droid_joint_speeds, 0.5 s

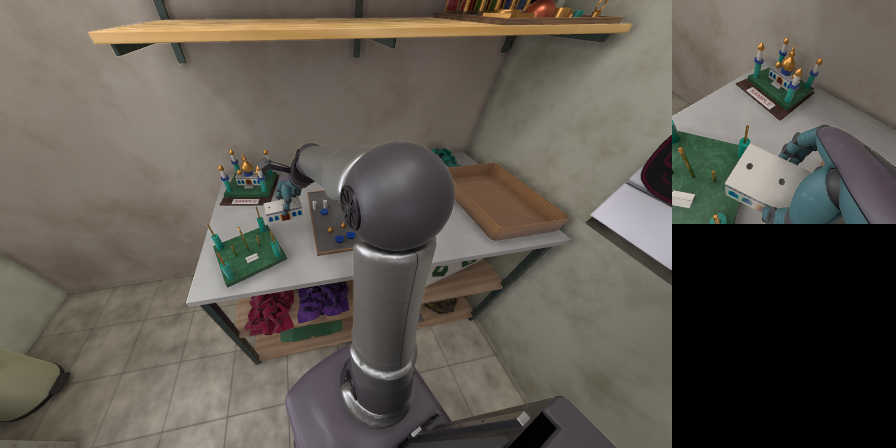R joints 11 12 3 100 26 35 -11, 570 6 1006, 0 32 -95, 99 -14 -5, 48, tips 15 15 124, 23 78 125, 6 78 125, -10 42 56, -22 41 51. Torso joints 577. Base. Camera 14 115 1466, 62 -33 -71, -47 -88 0

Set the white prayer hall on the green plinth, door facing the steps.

[-0.32, 0.14, 0.12, -0.26, -0.20, 0.07, 0.23, 0.65, 0.000, 0.000, 0.000, 0.000, 0.000, 0.000, 0.000, 0.000, 0.000, 0.000, 0.000, 0.000, 0.000, 0.000, 0.000, 0.000, 0.000, 0.000, 0.000]
